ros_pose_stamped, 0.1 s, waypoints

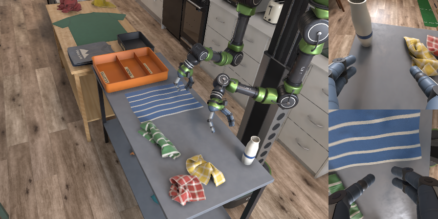R 474 -144 168, 1 0 -100, -100 7 -1, 29, tips 0 -24 145, 12 23 147, -12 23 146. L 423 191 142, -1 72 -69, 100 2 2, 98, tips 0 58 146, 12 -57 147, -12 -57 147. Base. Camera 1150 924 1083, -35 -67 -65, -90 42 5
right_pose: {position: {x: 0.4741, y: -0.1442, z: 0.1677}, orientation: {x: -0.680, y: 0.733, z: -0.001, w: 0.003}}
right_gripper: {position: 0.0295}
right_thumb: {thumb_x: 0.0000, thumb_y: -0.0237, thumb_z: 0.1453}
right_index: {index_x: 0.0115, index_y: 0.0228, index_z: 0.1466}
right_middle: {middle_x: -0.0115, middle_y: 0.0229, middle_z: 0.1463}
left_pose: {position: {x: 0.4229, y: 0.1914, z: 0.1418}, orientation: {x: -0.640, y: -0.660, z: -0.281, w: 0.276}}
left_gripper: {position: 0.0981}
left_thumb: {thumb_x: 0.0000, thumb_y: 0.0582, thumb_z: 0.1456}
left_index: {index_x: 0.0115, index_y: -0.0570, index_z: 0.1465}
left_middle: {middle_x: -0.0115, middle_y: -0.0570, middle_z: 0.1466}
base: {forward: 0.0000, left: 0.0000, turn_left: 0.000}

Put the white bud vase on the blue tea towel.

right_pose: {position: {x: 0.4215, y: -0.1636, z: 0.1638}, orientation: {x: -0.683, y: 0.730, z: 0.002, w: 0.002}}
right_gripper: {position: 0.0306}
right_thumb: {thumb_x: 0.0000, thumb_y: -0.0249, thumb_z: 0.1456}
right_index: {index_x: 0.0115, index_y: 0.0237, index_z: 0.1468}
right_middle: {middle_x: -0.0115, middle_y: 0.0240, middle_z: 0.1464}
left_pose: {position: {x: 0.3712, y: 0.2197, z: 0.1255}, orientation: {x: -0.607, y: -0.621, z: -0.350, w: 0.350}}
left_gripper: {position: 0.0987}
left_thumb: {thumb_x: 0.0000, thumb_y: 0.0585, thumb_z: 0.1455}
left_index: {index_x: 0.0115, index_y: -0.0574, index_z: 0.1465}
left_middle: {middle_x: -0.0115, middle_y: -0.0574, middle_z: 0.1465}
base: {forward: 0.0000, left: -0.0001, turn_left: 0.001}
